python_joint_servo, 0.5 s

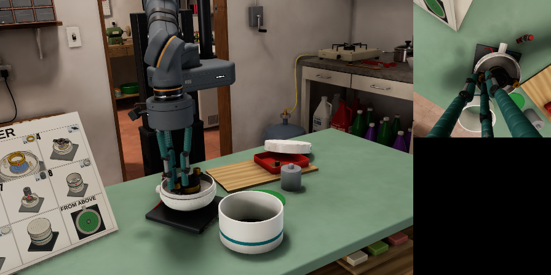R joints 41 -18 56 69 -17 63 -125, 613 -283 107, 0 0 -100, -100 8 0, 24. Torso joints 862. Camera 1381 -588 499, -84 43 -33, 47 88 -6
arm.servo_j([0.708, -0.314, 0.983, 1.209, -0.302, 1.108, -2.182])
arm.gripper.move(0.024)
torso.move(0.862)

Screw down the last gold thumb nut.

arm.servo_j([0.736, -0.350, 0.990, 1.197, -0.302, 1.115, -2.665])
arm.gripper.move(0.009)
